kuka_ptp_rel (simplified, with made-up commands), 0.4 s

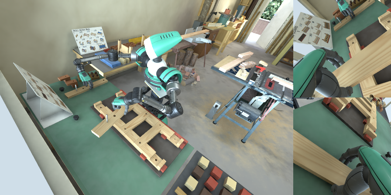R joints 97 32 -82 43 120 -94 -96, 621 -223 21, 0 0 -100, -30 95 0, 57, tips 15 11 124, 24 84 126, 6 82 126, -10 40 66, -21 39 60. L joints 85 58 -38 83 100 -96 -40, 555 308 199, 2 0 -100, -42 91 -1, 51, tips 15 -13 124, 24 -79 125, 6 -79 125, -10 -43 56, -22 -42 51. Torso joints 160. Base. Camera 830 851 849, -49 -58 -65, -84 52 16

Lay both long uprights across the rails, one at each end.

R: PTP_REL {A1 -0.16, A2 -0.07, A3 0.04, A4 -0.12, A5 -0.07, A6 0.08, A7 -0.13}
R: GRIP(36.9)
R: SET_thumb({thumb_x 2.0, thumb_y 26.1, thumb_z -5.9})
R: SET_index({index_x -2.0, index_y -11.2, index_z -2.0})
R: SET_middle({middle_x 0.0, middle_y -11.9, middle_z -3.9})
R: SET_ring({ring_x 0.1, ring_y -0.1, ring_z -3.1})
R: SET_little({little_x 0.8, little_y 0.1, little_z -3.0})
L: GRIP(36.5)
